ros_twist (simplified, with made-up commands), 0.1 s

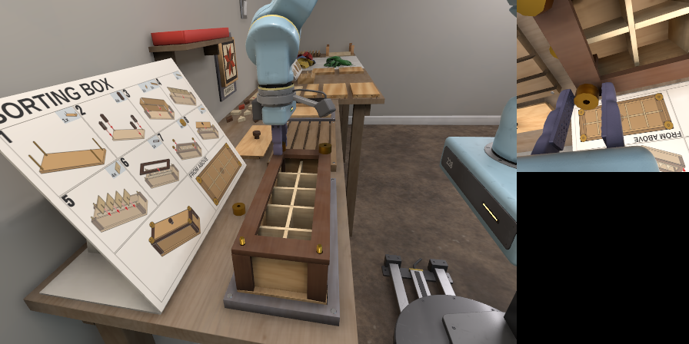R 533 67 84, 0 0 -100, 8 100 0, 32. Base. Camera 443 574 297, 23 -86 -46, -97 -22 -7

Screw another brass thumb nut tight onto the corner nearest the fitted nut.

twist: {linear: {x: -0.032, y: -0.012, z: 0.003}, angular: {x: 0.00, y: -0.04, z: 2.19}}
gripper: {position: 0.032}
cmd_vel: {linear: {x: 0.000, y: 0.000}, angular: {z: 0.00}}
